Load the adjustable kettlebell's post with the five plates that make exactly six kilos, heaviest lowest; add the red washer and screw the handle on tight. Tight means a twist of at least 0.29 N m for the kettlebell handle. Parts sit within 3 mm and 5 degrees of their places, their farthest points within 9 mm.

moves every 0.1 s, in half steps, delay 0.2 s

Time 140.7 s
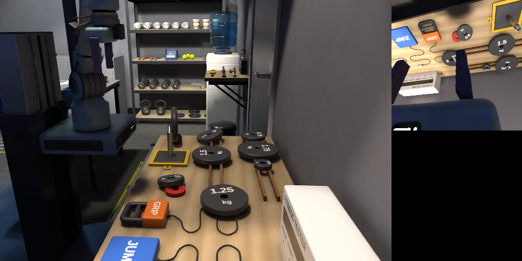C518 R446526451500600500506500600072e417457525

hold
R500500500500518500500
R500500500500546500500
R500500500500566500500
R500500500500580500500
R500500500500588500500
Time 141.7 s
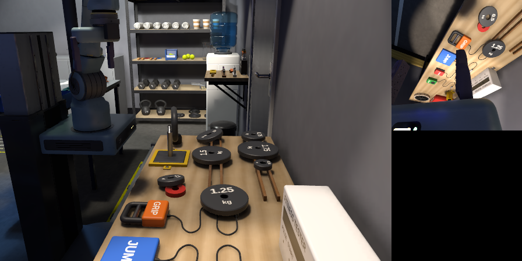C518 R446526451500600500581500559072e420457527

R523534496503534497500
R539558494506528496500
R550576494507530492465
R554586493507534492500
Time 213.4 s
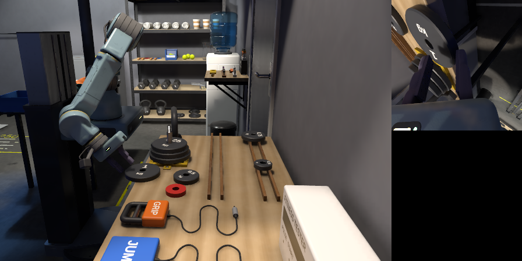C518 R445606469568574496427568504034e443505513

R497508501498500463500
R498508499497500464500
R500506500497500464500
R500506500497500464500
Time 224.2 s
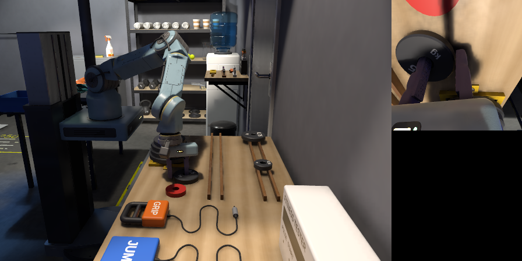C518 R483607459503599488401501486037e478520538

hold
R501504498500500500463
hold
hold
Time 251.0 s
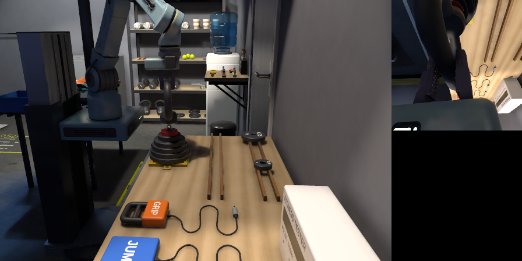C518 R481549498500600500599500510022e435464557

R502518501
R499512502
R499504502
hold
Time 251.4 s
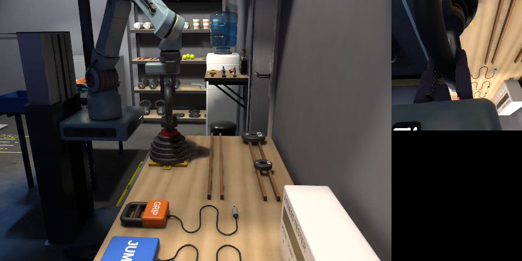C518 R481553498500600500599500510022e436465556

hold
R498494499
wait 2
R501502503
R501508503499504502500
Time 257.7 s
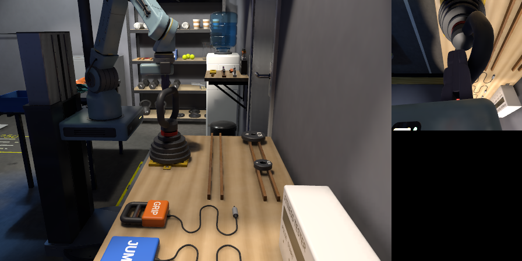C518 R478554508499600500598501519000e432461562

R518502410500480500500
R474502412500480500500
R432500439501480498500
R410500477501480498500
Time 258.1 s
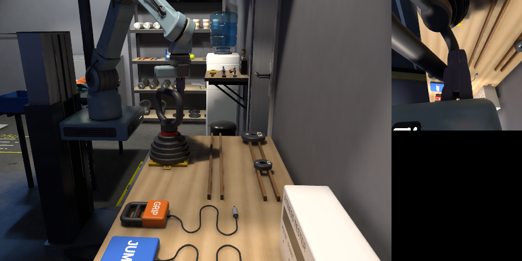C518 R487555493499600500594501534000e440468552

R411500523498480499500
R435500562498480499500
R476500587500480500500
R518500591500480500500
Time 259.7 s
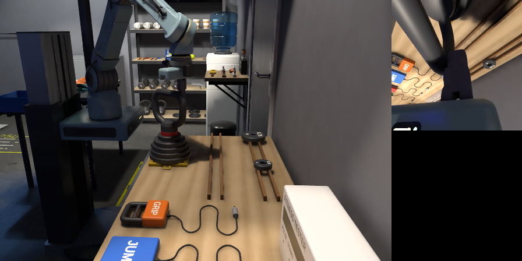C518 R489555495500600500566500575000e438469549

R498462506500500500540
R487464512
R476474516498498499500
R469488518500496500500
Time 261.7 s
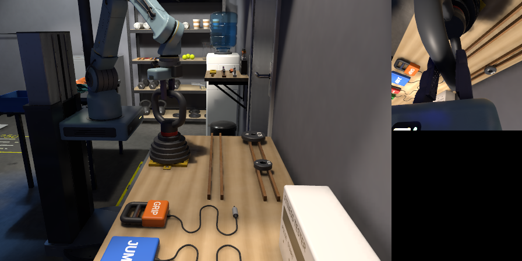C518 R480556500499600500564501577022e433465553

hold
R501498498
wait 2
R501498498500508500500
R501498496500518500500
R501498496500528500500
R502498494501534498500
R502498494501536498500
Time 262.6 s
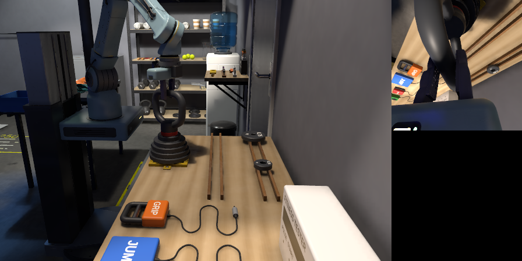C518 R480556500499600500569501573022e433465554

R502498494500536500500
R500498494500536500500
R500498494500538500500
R500498494500538500500
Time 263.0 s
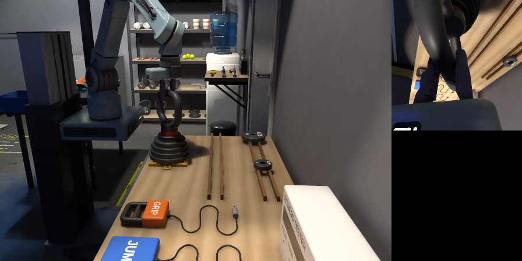C518 R480556499499600500585501552022e435465554

R500498494500536500500
R498498493500538500500
R498498493500538500500
R498498493500538500500
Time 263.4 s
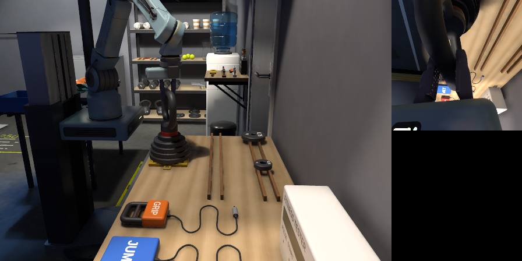C518 R481556499499600500596501526022e437466555

R498496493500538500500e501502498
R498496493500538500500
R498496493500538500500
R498496493500534500500
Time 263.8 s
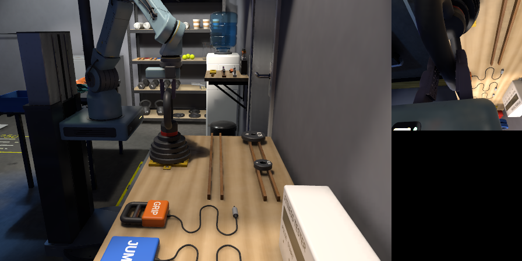C518 R481556498499600500600501499022e438466555

R498496495500528500500
R497496497500520500500
hold
hold
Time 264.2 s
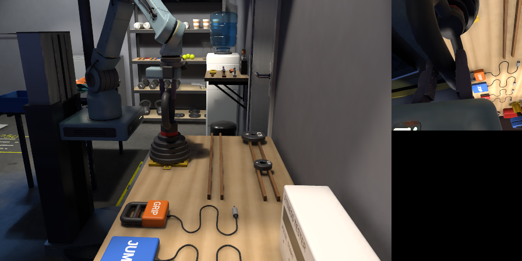C518 R481556497500600500598500480024e439467556

R501498498500510500521
R503498497
R503498497
hold
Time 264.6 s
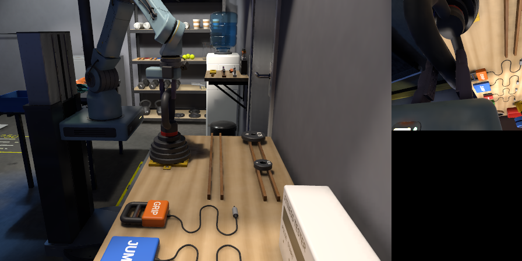C518 R481556497500600500597500477026e439467556

hold
R500500500500500500500
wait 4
R499502502
hold
hold
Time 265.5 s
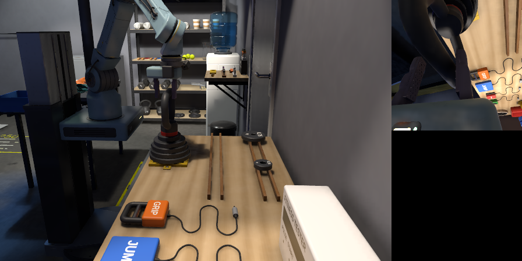C518 R482556497500600500597500474045e440467556

hold
R500480500
R500458500
R500438500
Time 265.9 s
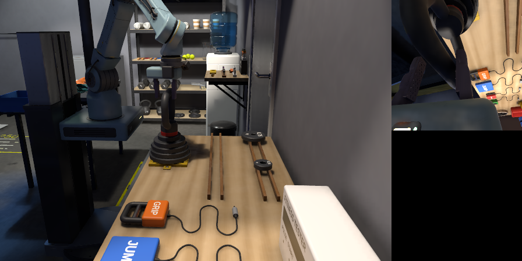C518 R481556497500600500597500474045e440467556

R500428500
R500436500
R500452500
R501476498
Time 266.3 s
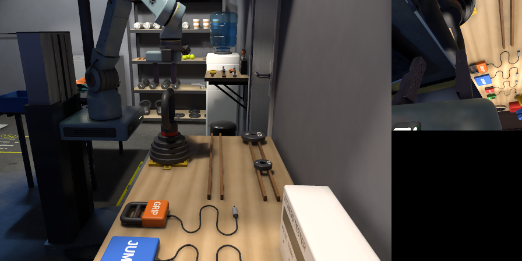C518 R481542497500600500597500474045e436464559

R500492500
hold
hold
hold
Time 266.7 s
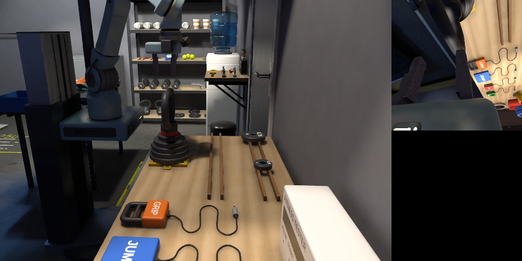C518 R482537497500600500597500474045e435463560

hold
hold
hold
hold
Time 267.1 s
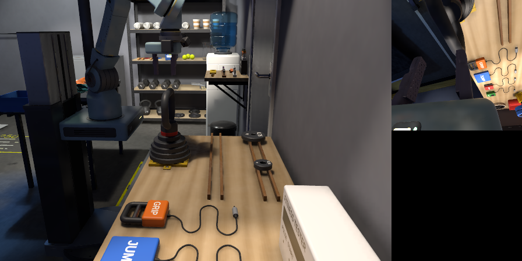C518 R482537497500600500597500474045e435463560

hold
hold
hold
hold
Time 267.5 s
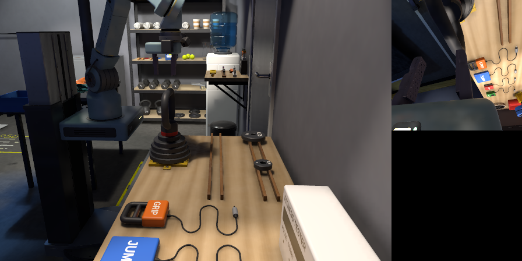C518 R482537497500600500597500474045e435463560

done
